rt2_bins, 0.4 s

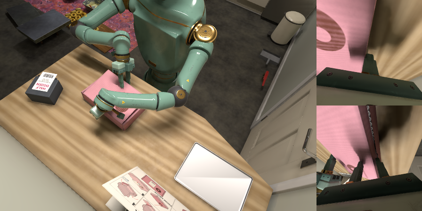R 424 33 91, 32 34 -88, -94 1 -34, 37. L 605 45 55, -1 -38 -92, 100 -3 0, 0. Base. Camera 832 487 873, -45 -27 -85, -62 78 8

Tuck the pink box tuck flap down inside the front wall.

0 121 128 113 127 157 128 174 128 128 128 128 128 128 255 128 128 128
